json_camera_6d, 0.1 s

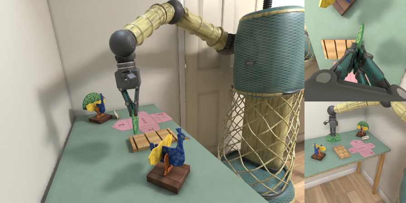R -68 31 596, 12 95 29, -99 12 3, 3. Camera 373, -8 -95 -29
{"arm": {"position": [-0.068, 0.031, 0.596], "rotation": [0.004, 0.291, -0.957, -0.992, 0.118, 0.032], "gripper": 0.003}}

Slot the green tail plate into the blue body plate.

{"arm": {"position": [-0.059, 0.021, 0.567], "rotation": [-0.161, 0.299, -0.941, -0.976, 0.097, 0.198], "gripper": 0.000}}
